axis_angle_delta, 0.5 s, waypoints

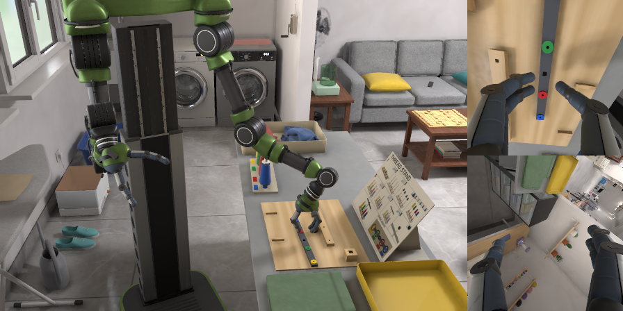R 540 -169 1293, 62 61 -50, -20 73 65, 126, tips 0 -75 146, 12 74 147, -12 74 147. L 433 448 875, 0 0 -100, -29 -96 0, 32, tips 0 25 146, 12 -24 146, -12 -24 146. Base. Camera 1660 -400 1932, -82 36 -45, 41 91 0

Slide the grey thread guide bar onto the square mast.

right position: 0.0 0.0 0.0; index: 0.0 0.0 0.0; middle: 0.0 0.0 0.0
left position: 0.0 0.1 -5.5; rotation: -0.05 0.13 -0.99 0.4; gripper: 3.2; thumb: 0.0 0.0 0.0; index: 0.0 0.0 0.0; middle: 0.0 0.0 0.0
base: 0.0 0.0 0.0
